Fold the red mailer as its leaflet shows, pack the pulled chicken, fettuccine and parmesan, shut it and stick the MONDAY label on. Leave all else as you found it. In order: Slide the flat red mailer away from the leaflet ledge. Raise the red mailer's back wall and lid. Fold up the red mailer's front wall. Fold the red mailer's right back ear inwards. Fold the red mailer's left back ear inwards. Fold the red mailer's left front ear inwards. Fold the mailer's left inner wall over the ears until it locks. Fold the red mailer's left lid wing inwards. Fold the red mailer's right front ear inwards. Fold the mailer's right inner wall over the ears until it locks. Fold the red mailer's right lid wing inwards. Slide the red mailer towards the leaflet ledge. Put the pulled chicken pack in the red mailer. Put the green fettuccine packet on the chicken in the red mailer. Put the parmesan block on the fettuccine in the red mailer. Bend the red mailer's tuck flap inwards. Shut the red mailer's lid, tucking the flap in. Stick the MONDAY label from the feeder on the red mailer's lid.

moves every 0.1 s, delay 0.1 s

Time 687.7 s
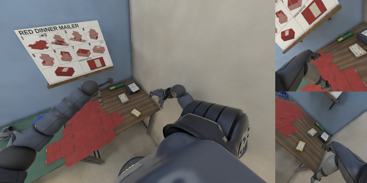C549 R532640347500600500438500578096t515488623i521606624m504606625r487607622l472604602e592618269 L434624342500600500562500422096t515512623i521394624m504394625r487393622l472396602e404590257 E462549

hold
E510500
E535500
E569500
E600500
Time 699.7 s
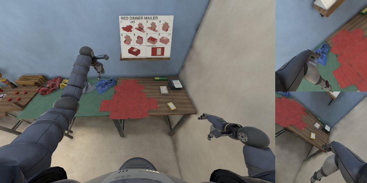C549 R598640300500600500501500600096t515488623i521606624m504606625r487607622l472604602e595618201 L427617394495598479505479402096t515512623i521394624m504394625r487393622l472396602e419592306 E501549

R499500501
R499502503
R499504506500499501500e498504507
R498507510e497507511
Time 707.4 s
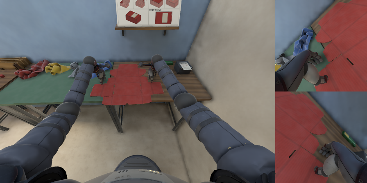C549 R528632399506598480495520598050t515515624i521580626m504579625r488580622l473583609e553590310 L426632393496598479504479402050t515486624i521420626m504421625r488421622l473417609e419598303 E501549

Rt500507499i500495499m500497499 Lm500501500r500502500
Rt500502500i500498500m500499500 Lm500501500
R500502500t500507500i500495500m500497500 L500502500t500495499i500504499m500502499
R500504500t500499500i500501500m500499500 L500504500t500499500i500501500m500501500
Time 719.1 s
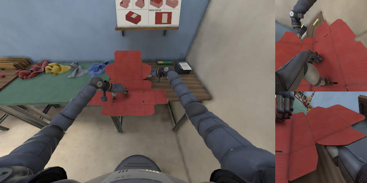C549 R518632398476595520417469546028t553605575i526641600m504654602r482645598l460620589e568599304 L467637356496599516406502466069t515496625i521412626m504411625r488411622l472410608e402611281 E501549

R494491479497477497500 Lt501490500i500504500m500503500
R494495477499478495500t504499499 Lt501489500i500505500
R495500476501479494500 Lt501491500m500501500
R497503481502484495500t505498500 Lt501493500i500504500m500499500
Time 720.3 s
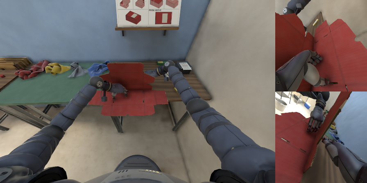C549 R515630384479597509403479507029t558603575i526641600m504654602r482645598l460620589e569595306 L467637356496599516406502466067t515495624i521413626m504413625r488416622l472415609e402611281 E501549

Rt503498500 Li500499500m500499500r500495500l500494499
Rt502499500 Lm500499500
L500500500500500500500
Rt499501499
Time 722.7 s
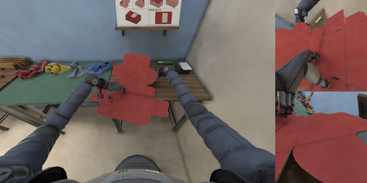C549 R518634401477595523422468554029t555604574i526641600m504654602r482645598l460623585e567600303 L456632356495599511411500454089t515505625i521401626m504401625r487400622l472401605e396608279 E501549

L444497504496480496500
L444498504495479497500
L445498504495480497500
L452501504496483497500
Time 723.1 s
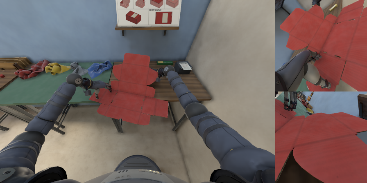C549 R518634401477595523422468553029t555604574i526641600m504654602r482645598l460623585e568600303 L432631358498600503428501430089t515505625i521401626m504401625r487400622l472401605e387605271 E501549

L462506503497486498500
L478512502498491499500
L491516501
L499515500
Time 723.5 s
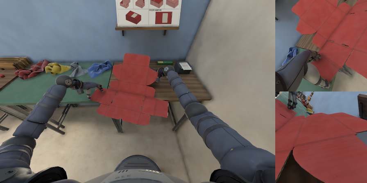C549 R518634401477595523422468553029t555604574i526641600m504654602r482645598l460623585e568600303 L421635359501600500439500421089t515505625i521401626m504401625r487400622l472401605e385605267 E501549

L501513499
L501512499
L500516499
L500517499
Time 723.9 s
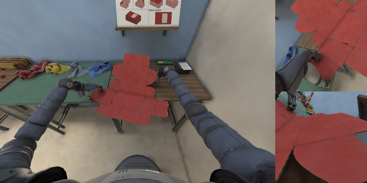C549 R518634401477595523422468553029t555604574i526641600m504654602r482645598l460623585e567600304 L421638360501600503439503421089t515506625i521401626m504401624r487400622l472401605e385606267 E501549

L500518499
R498500498500496500500 L500518499m500499502
R497496493499490499500 L500518499
R496493487497483498500 Li500499499
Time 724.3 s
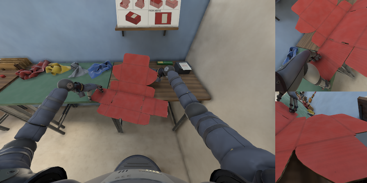C549 R518632399476595520417469546029t555604574i526641600m504654602r482645598l460623585e568599305 L421638361502600504439504421089t515506624i521402626m504402624r487400622l472401605e384606267 E501549

R495492483496479498500 Lm500498503
R494495481497478496500
R493497480499478495500t499500500 Lt500498500
R494503478502480494500 Lm499497503
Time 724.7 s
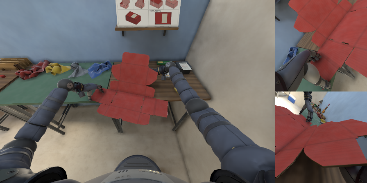C549 R516629390476596511406474521028t554604574i526641600m504654602r482645598l460623585e567594308 L421638361502600504439505421090t515507624i521401625m504402624r487400622l472401605e384606267 E501549

R496511478505484493500 Lt500497500
R499518479506491494500t502500500 Lm499496503
R500520482507496496500
R500518486506499497500t502500500 Lt500497501i500500501m499496503
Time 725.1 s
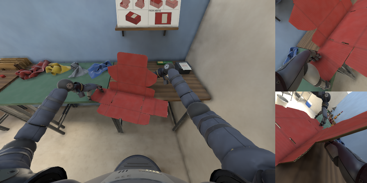C549 R515635381482597517402481504027t552605574i526641600m504654602r482645598l460623585e571602302 L421638361502600505439505421090t515506624i521401625m504402625r487400622l472401605e384606266 E501549

R500516491504500498500t505498500
R500514494t507498500 Lt501496501m499495503
R499514496 Li500501500m499495502
R499512499t507497500 Lm499495502
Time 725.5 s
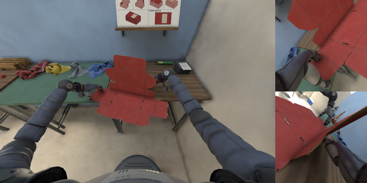C549 R516640377484597520402482504028t553605574i526641600m504654602r482645598l460623585e574607297 L421638361502600505439505421089t515506624i521401626m504401626r487400622l472401605e384606266 E501549

R499509501
R499505502t507497500
Rt505498500 Lt500496501
hold
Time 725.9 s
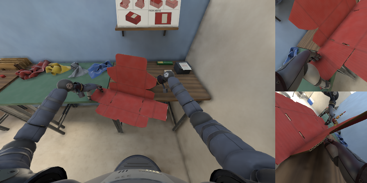C549 R516642376484597520402482504030t556603575i526641600m504654602r482645598l460623585e574608297 L421638361502600505439505421090t516506624i521401626m503401626r487400622l472401605e384606266 E501549

R499502503t504499499 Lt499496501
hold
Lt499498501i500498500m500494501r500499500l500499499
R499498504i500500499 Lm501494501
R499493507t504500498
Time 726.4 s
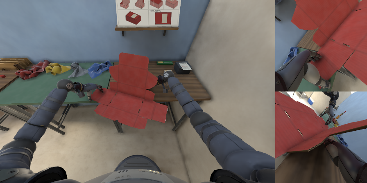C549 R516642376484597520402483503030t558603575i526641600m504654602r482645598l460623585e574608297 L421638361502600505439505421091t515506625i521400626m503399625r487400622l472402605e384606266 E501549

R498485514497499501500t503500498 Lt499499500
R497479521494500502500t502500499i500501499
R498476527492504504500t499500499i501504495
R500478531490509506500t498501500 Lt499500500
